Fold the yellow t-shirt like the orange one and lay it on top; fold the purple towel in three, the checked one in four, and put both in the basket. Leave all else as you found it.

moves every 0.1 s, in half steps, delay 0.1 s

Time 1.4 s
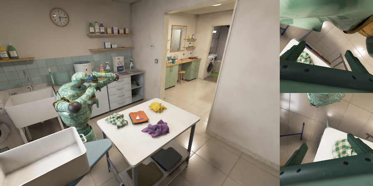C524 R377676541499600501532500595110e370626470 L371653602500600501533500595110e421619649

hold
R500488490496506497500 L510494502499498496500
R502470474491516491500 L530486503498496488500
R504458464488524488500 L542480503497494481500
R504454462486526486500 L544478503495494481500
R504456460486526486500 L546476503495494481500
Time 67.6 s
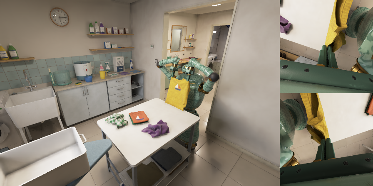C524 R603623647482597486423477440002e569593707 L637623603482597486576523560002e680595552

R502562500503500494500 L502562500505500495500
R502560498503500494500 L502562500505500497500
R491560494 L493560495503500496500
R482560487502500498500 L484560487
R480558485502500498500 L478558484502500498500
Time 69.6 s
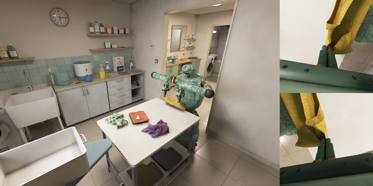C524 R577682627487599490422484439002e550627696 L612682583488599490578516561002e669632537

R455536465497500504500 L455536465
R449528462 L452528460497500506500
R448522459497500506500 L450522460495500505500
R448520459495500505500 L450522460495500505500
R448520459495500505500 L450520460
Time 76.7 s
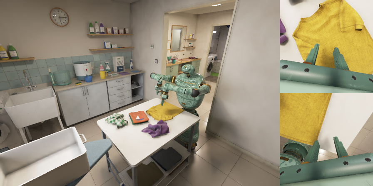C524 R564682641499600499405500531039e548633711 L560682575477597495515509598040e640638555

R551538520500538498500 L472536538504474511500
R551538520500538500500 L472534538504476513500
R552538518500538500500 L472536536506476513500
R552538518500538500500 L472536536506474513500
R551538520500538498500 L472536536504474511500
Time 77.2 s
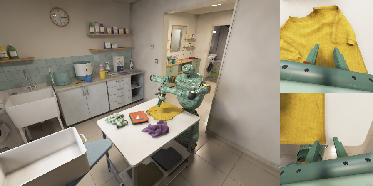C524 R577692645499600500421500562039e547642710 L553691585469595493492504600040e635647561

R550534518500536498500 L474532534504476511500
R533520511500524500500 L484520522503486509500
hold
R502500502
L502498500500500500500
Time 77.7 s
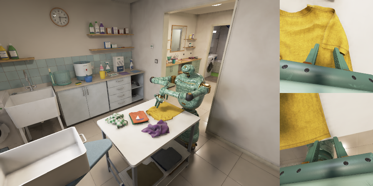C524 R587699649500600500439500579039e547648708 L547698591463593491476500597040e632653565

R500502502 L500502500
R500516500 L498514500
R500532502 L494528497
R500540502 L492534497
R499540504 L492536499
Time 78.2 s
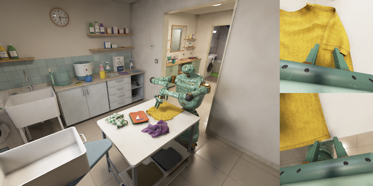C524 R587701649500600500438500579039e547650709 L547700591464593491476500597040e632655566

R499540504 L492536499
R499538504 L492532499
R500522502 L496520497
R502508500
hold
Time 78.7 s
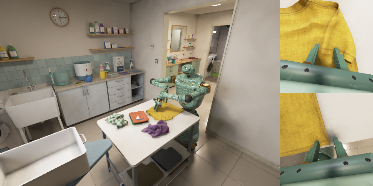C524 R586711650500600500438500579039e547655710 L545709590464593491476500597040e631659568

hold
R502506500502500500492 L500500500500500500491
hold
R500506502
hold
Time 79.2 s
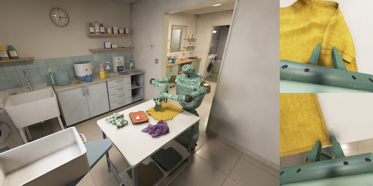C524 R586711649500600500438501579030e547655710 L545710590463593491476500597031e631659568

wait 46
R500506502500500502492 L500500500500500500492
hold
R500506502502500500500
hold
R500506502502500500492 L500500500500500500492
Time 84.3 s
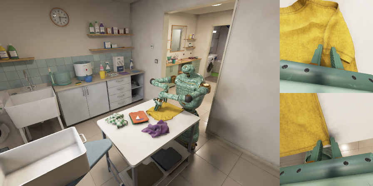C524 R586711649500600499438501579023e547655711 L545709590463593491476500597023e631659568

hold
hold
hold
R500506502502500500494 L500500500500500500494
hold
R500506502502500502497
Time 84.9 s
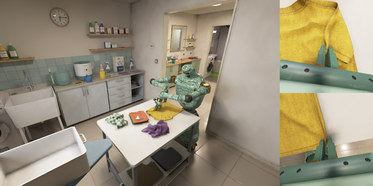C524 R586711649500600499438501579009e547655710 L545709590463593491476500597008e631659568

hold
R502506502502500500505
hold
hold
hold
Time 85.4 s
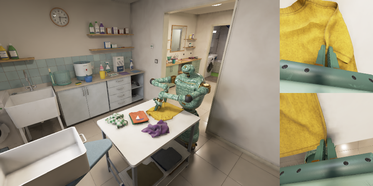C524 R586711649500600500438500579007e547655710 L545709590463593491476500597008e631659568

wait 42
R500506502500500500495 L500500500498500500495
hold
hold
hold
hold
hold
hold
hold
hold
hold
R502498500 L498484502
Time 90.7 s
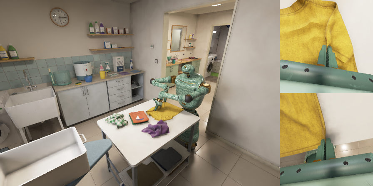C524 R586711649500600499438501579003e547655710 L545709590463593490476500597003e631659568

R502492500 L496466501500502500500
R504486499 L494454501
R505480497 L496452501500504498500
R505480497 L496454501
R505482497 L496456501498504500500
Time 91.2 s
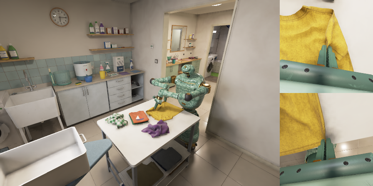C524 R587709649500600500438500579003e547654709 L543701590464593491477501597003e630654569

R507484493504500503500 L496456497498506500500
R512484490507500505500 L499454496496508499500
R514484486509500507500 L501456494496508499500
R514484486507500507500 L499456494496508499500
R512486488507500505500 L499456494498508500500
